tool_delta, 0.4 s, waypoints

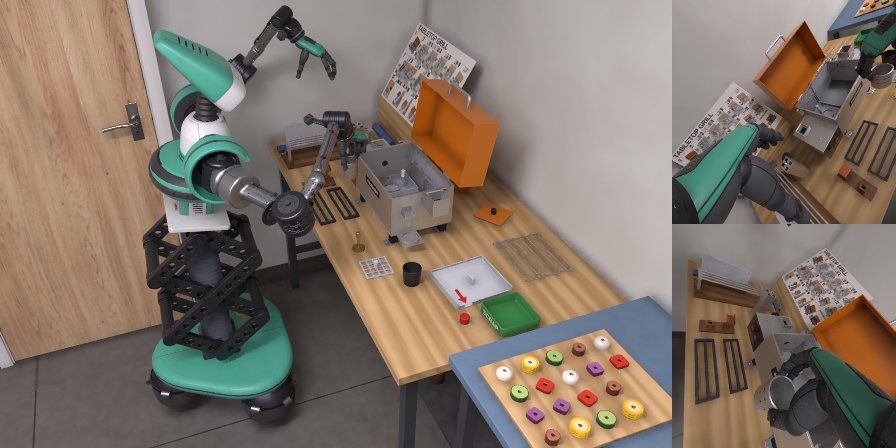R 5 1008 1747, 1 100 0, 44 -1 90, 44, tips 15 16 124, 24 75 125, 7 75 125, -10 42 56, -22 42 51. L -103 862 2081, -1 100 0, -99 -1 14, 96, tips 15 12 123, 21 -106 124, 4 -106 125, -13 -107 122, -28 -104 102. Base. Camera 1265, -2 58 81, 100 4 0

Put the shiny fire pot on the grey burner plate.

R485545470500500500485t501522496i499488498m500489497r500500500l500500500 L500500500 B500500500
